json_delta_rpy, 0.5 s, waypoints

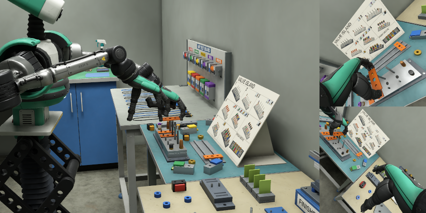R 407 -304 253, 1 -1 -100, 94 35 1, 96, tips 15 -12 123, 23 106 124, 6 106 125, -10 40 66, -21 39 60. L 516 57 136, 1 9 -100, -100 -9 -2, 67, tips 14 -6 124, 24 -88 125, 7 -88 125, -10 -43 56, -22 -42 51. Base. Camera 361 -1492 582, 7 97 -25, 100 -8 -2

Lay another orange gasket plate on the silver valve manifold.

{"right": {"position": {"x": 0.0, "y": 0.3, "z": 0.1}, "thumb": {"thumb_x": -0.1, "thumb_y": 0.3, "thumb_z": 0.1}, "index": {"index_x": -0.6, "index_y": 0.1, "index_z": 0.0}, "middle": {"middle_x": -0.7, "middle_y": 0.0, "middle_z": 0.0}, "ring": {"ring_x": 0.0, "ring_y": 0.3, "ring_z": -0.1}, "little": {"little_x": -0.4, "little_y": 0.2, "little_z": 0.2}}, "left": {"position": {"x": -1.4, "y": -0.3, "z": -18.9}, "rotation": {"roll": -0.6, "pitch": -0.4, "yaw": 0.0}, "grip": 0.54, "thumb": {"thumb_x": 0.7, "thumb_y": -20.0, "thumb_z": -1.0}, "index": {"index_x": -0.5, "index_y": 9.4, "index_z": 0.0}, "middle": {"middle_x": -0.2, "middle_y": 10.4, "middle_z": -1.1}, "ring": {"ring_x": -0.1, "ring_y": 0.6, "ring_z": 0.2}, "little": {"little_x": 0.3, "little_y": 0.0, "little_z": 0.0}}, "base": {"forward": -0.1, "left": 0.0, "turn_left": 0.0}}
